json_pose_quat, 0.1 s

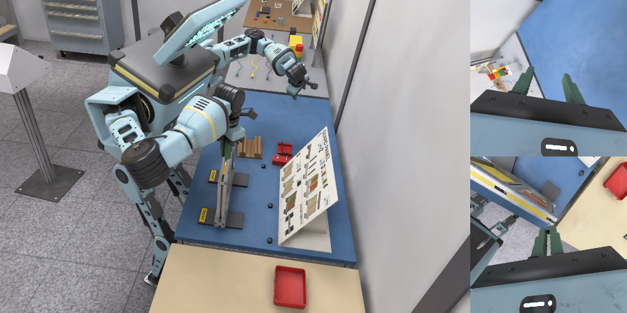R 374 -163 333, 0 0 -100, 91 -41 0, 8. L 397 558 232, 0 64 -77, -30 -73 -61, 56. Base. Camera 762 -966 1043, -32 71 -63, 89 45 6
{"right": {"position": [0.374, -0.163, 0.333], "rotation": [0.002, 0.839, 0.544, 0.000], "gripper": 0.008}, "left": {"position": [0.397, 0.558, 0.232], "rotation": [0.336, -0.929, 0.142, 0.053], "gripper": 0.056}, "base": [0.000, 0.000, 0.000]}

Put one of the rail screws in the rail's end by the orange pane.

{"right": {"position": [0.374, -0.161, 0.333], "rotation": [0.003, 0.839, 0.544, -0.001], "gripper": 0.000}, "left": {"position": [0.397, 0.561, 0.231], "rotation": [0.335, -0.930, 0.142, 0.052]}, "base": [0.000, -0.006, -0.015]}
